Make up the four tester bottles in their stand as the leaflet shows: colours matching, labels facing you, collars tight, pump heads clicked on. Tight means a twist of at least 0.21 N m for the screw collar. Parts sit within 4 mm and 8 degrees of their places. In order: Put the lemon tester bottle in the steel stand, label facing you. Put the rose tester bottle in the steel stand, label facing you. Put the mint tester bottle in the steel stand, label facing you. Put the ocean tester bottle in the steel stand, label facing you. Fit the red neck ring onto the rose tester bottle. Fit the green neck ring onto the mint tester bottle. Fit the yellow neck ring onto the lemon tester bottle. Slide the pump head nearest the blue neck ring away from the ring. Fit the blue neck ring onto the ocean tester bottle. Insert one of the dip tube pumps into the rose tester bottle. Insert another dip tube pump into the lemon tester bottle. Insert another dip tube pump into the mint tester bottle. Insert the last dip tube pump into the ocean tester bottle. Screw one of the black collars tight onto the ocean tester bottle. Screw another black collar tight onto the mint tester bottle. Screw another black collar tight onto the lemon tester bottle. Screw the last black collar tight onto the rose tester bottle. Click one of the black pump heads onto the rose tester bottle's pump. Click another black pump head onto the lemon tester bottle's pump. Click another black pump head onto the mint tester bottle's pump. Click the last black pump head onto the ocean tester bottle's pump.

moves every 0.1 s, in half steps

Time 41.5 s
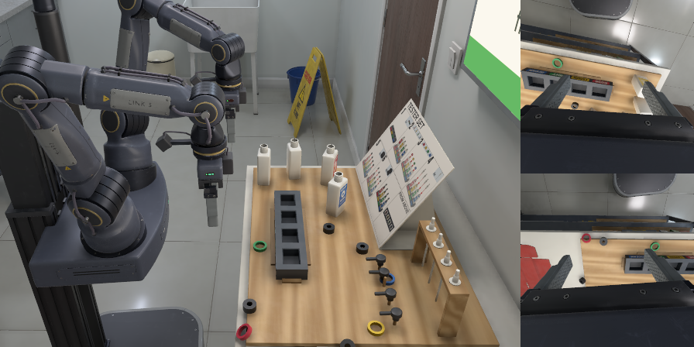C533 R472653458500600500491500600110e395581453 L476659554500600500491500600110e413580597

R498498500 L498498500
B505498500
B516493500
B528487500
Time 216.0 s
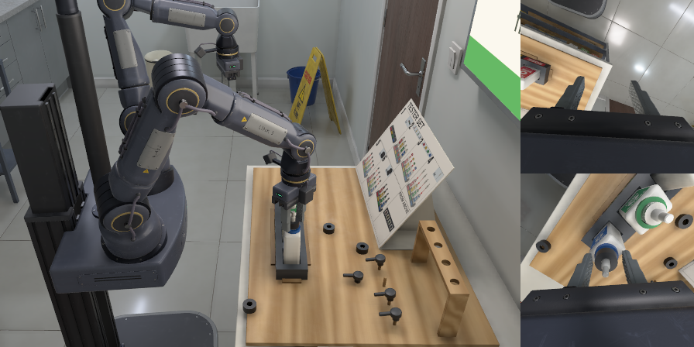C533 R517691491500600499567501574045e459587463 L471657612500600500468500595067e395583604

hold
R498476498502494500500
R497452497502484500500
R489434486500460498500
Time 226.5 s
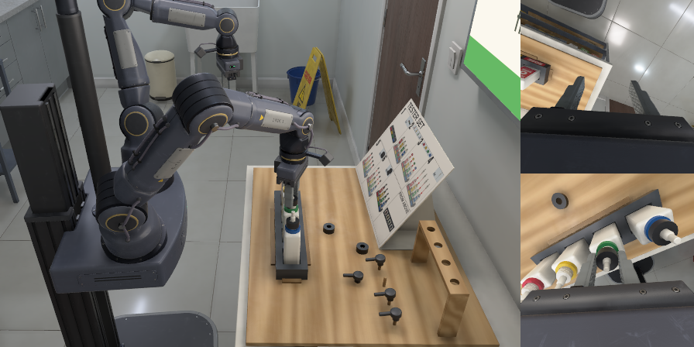C533 R517688512500600500453500412032e469595460 L471657612500600500468500595067e395583604

R498500500500620500500
R498500500500620500500
R498500498500622500500
R498500500500622500500
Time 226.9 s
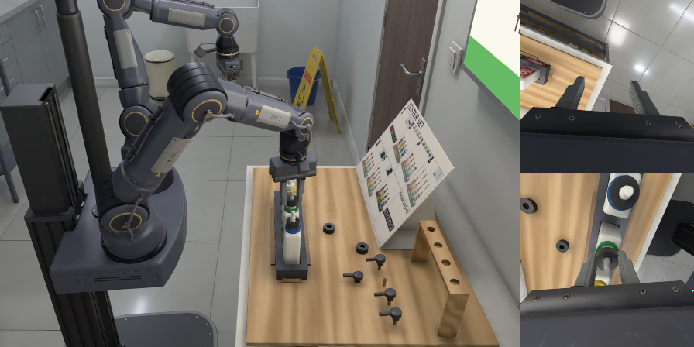C533 R517688512500600500402500481032e467592465 L471657612500600500468500595067e395583604

R498500500500620500500
R498500500500620500500
R498500498502620500500
R498500498502622500500
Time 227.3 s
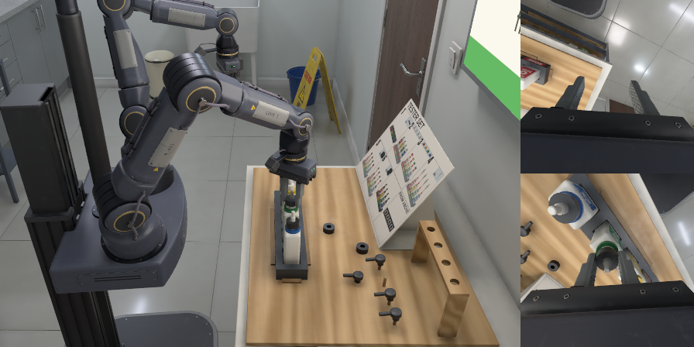C533 R517689512500600500423500563032e464589471 L471657612500600500468500595067e395583604

R498500500500622500500
R500500500500620500500
R500500500502620500500
R498500498502622500500
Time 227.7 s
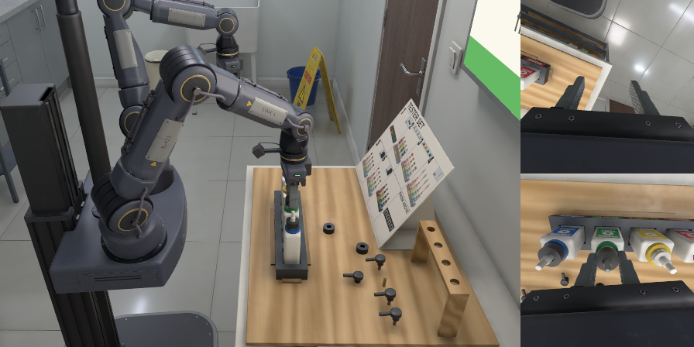C533 R517689512500600500500500600032e461588477 L471657612500600500468500595067e395583604

R498500500500622500500
R498500500500620500500
R498500500500620498500
R498500498502622498500
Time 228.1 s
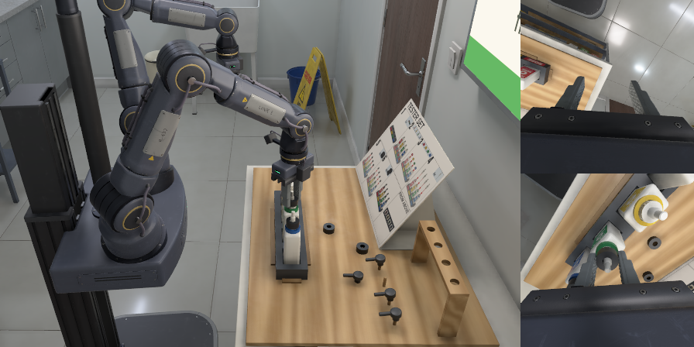C533 R517689512500600499577501564032e458587484 L471657612500600500468500595067e395583604

R498500498502624498500
R498500500502620500500
R498500500500618500500
R500500500500598500500
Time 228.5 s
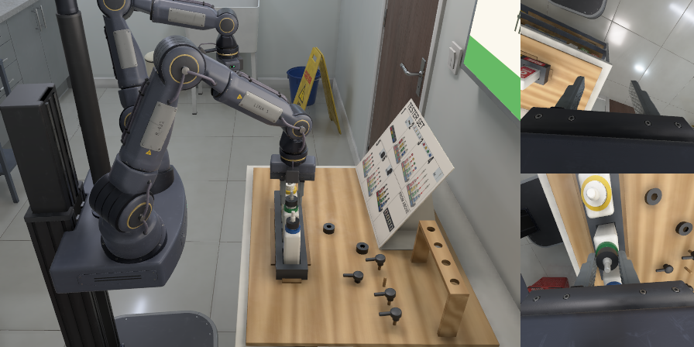C533 R517689512500600500598500482032e455586492 L471657612500600500468500595067e395583604

R500500498500572500500
R498500498502538500500
hold
hold
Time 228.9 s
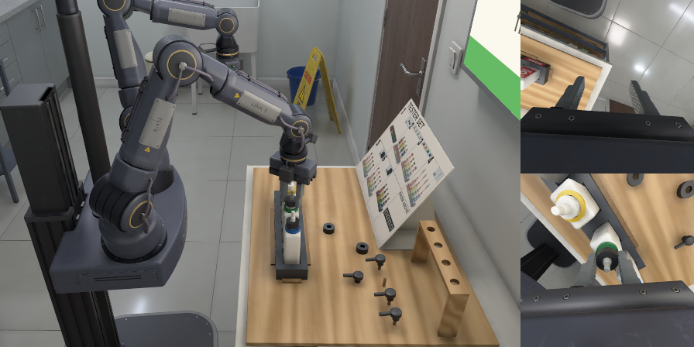C533 R517689512500600500586500450032e454587495 L471657612500600500468500595067e395583604

hold
R500500500500500500511
hold
R498500498
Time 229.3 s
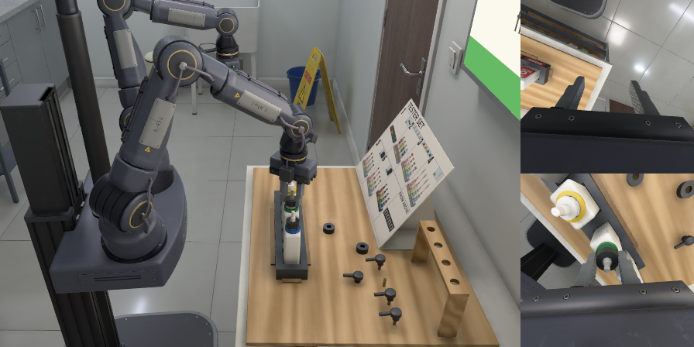C533 R517689512500600499587500450032e454587496 L471657612500600500468500595067e395583604

hold
hold
hold
R500498498500486500500
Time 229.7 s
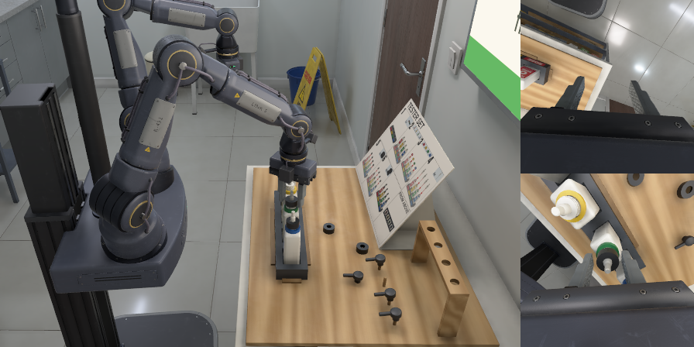C533 R517689512500600500587500451043e454587495 L471657612500600500468500595067e395583604

R500498498500462498500
R498498498502432498500
R498500498502406500500
R498500498500392500500
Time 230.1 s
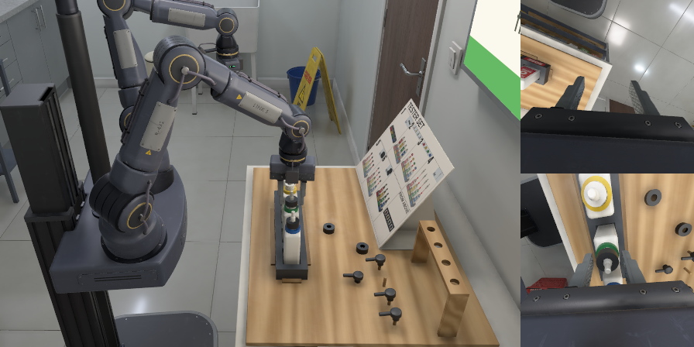C533 R517689512500600500600500502043e455586490 L471657612500600500468500595067e395583604

R500498498500386500500
R498498498500384500500
R498498498500386500500
R498500498500388500500
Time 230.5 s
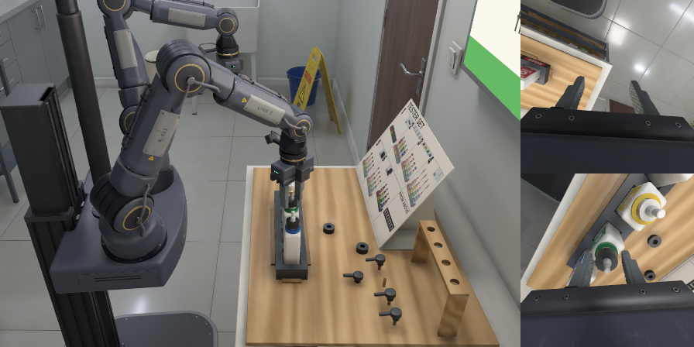C533 R517689512500600500565500576043e458586483 L471657612500600500468500595067e395583604

R498500498500386500500
R498498498500388500500
R498498498500388500500
R500498498500386500500
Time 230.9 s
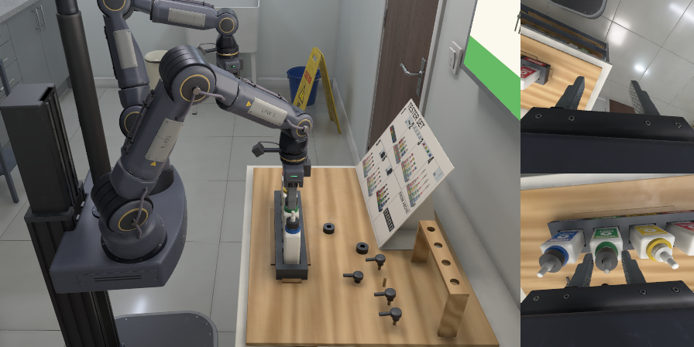C533 R517689512500600500487500599043e461588476 L471657612500600500468500595067e395583604

R500500498500384500500
R498500498500388500500
R498498498500388500500
R498498498500386500500
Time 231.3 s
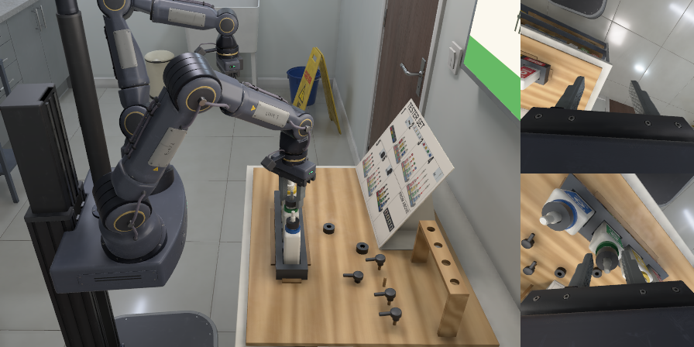C533 R517689512500600500419500558043e464589470 L471657612500600500468500595067e395583604

R498498500500386500500
R498500498500386500500
R498500498500386500500
R498500498500386500500
